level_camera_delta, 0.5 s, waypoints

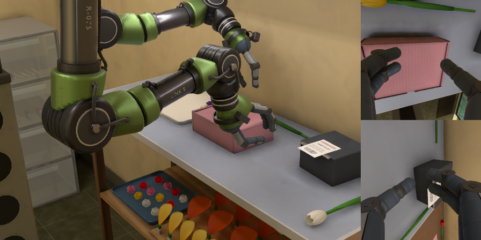R 174 540 1153, 66 64 39, 55 -77 32, 17, tips 0 -17 145, 12 17 146, -12 18 146. L 164 506 1413, 23 95 -21, 48 -30 -82, 55, tips 0 36 145, 12 -35 147, -12 -36 147. Base. Camera 651, -2 40 92, 100 4 0

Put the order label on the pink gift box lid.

R567505440506504489501t500499500i500500501m500499500 L481469488492495503499t500500500i500500500m500500500
